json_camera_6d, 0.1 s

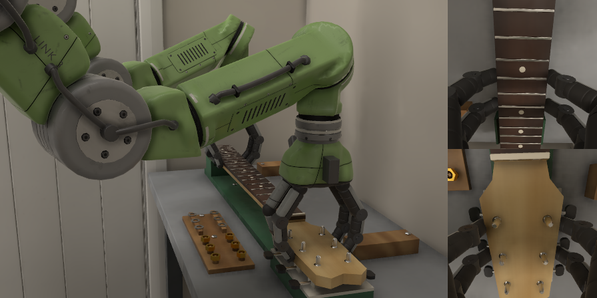R 123 131 737, 0 97 25, 97 -6 24, 69, tips 18 -42 146, 18 43 147, -18 41 147, -18 -41 146. L 17 21 1133, 0 97 24, -97 6 -24, 45, tips 19 30 146, 18 -31 146, -18 -32 146, -18 31 146. Base. Camera 1222, 0 -97 -24
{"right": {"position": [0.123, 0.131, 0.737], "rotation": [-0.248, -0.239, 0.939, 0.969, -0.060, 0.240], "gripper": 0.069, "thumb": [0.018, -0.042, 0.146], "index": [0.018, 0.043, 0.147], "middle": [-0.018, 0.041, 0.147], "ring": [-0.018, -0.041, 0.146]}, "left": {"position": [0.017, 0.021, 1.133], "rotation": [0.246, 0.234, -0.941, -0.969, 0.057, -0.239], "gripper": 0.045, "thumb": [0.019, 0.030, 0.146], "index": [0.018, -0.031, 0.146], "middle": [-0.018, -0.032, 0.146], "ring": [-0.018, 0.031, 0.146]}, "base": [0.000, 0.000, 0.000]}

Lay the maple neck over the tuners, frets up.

{"right": {"position": [0.123, 0.133, 0.737], "rotation": [-0.246, -0.239, 0.939, 0.969, -0.062, 0.238], "gripper": 0.054, "thumb": [0.018, -0.013, 0.140], "index": [0.018, 0.001, 0.135], "middle": [-0.018, -0.002, 0.133], "ring": [-0.018, 0.001, 0.133]}, "left": {"position": [0.017, 0.024, 1.134], "rotation": [0.247, 0.235, -0.940, -0.969, 0.058, -0.240], "gripper": 0.030, "thumb": [0.019, 0.003, 0.135], "index": [0.018, 0.009, 0.129], "middle": [-0.018, 0.009, 0.129], "ring": [-0.018, -0.009, 0.129]}, "base": [0.000, 0.000, 0.000]}
